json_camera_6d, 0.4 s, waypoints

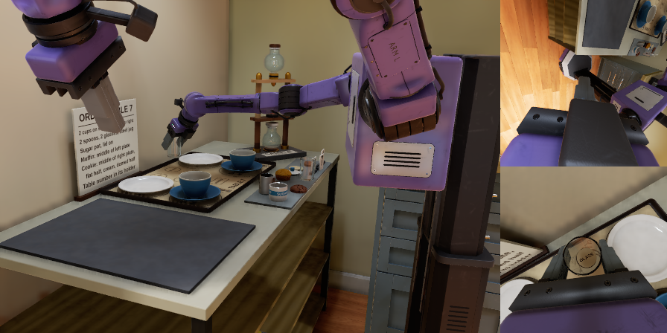R -285 -83 1651, -49 62 61, 67 -18 72, 57. L -175 -57 559, 13 68 72, 36 -71 61, 0. Base. Camera 464, 2 -96 -26
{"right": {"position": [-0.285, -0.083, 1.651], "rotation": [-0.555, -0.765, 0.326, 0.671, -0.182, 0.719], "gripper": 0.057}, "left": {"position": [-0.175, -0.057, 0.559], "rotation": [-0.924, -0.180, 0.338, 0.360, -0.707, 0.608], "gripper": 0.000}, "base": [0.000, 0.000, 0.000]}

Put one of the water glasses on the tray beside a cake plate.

{"right": {"position": [-0.288, -0.073, 1.654], "rotation": [-0.561, -0.764, 0.318, 0.663, -0.186, 0.725], "gripper": 0.048}, "left": {"position": [-0.174, -0.057, 0.558], "rotation": [-0.924, -0.181, 0.338, 0.361, -0.708, 0.607], "gripper": 0.000}, "base": [0.000, 0.000, 0.000]}
